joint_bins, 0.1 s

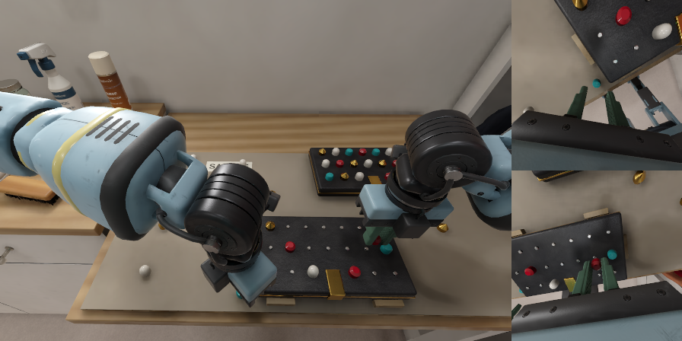R joints 97 53 -71 128 -95 101 -107, 391 -218 90, 0 0 -100, 0 -100 0, 18. L joints 122 17 -101 125 -88 79 -121, 321 28 71, -1 0 -100, -74 -67 1, 34. Torso joints 427. Base. Head 0 46. Camera 184 1 477, 70 0 -72, 0 -100 0

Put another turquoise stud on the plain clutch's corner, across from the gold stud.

128 127 128 128 128 128 129 0 128 128 128 128 127 128 126 79 128 128 128 128 128 128
